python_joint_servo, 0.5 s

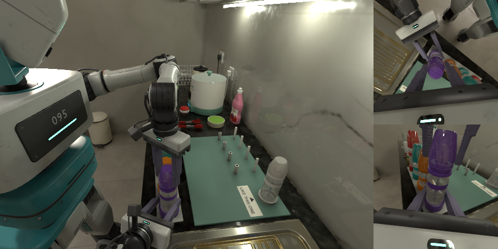R joints 56 49 -90 115 -77 11 -47, 403 36 57, 21 91 -36, 98 -22 0, 53. L joints 102 20 -90 102 -79 92 -38, 402 36 166, 1 0 -100, -86 51 0, 57. Torso joints 385. Base. Camera 498 -359 589, -9 86 -51, 99 12 3
right.servo_j([0.978, 0.860, -1.564, 2.001, -1.336, 0.192, -0.824])
right.gripper.move(0.053)
left.servo_j([1.779, 0.353, -1.569, 1.788, -1.371, 1.604, -0.664])
left.gripper.move(0.057)
torso.move(0.385)
base.move(0.000, 0.000, 0.000)

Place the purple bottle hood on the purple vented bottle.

right.servo_j([0.981, 0.859, -1.567, 1.999, -1.338, 0.194, -0.819])
right.gripper.move(0.044)
left.servo_j([1.778, 0.354, -1.569, 1.785, -1.368, 1.604, -0.658])
left.gripper.move(0.066)
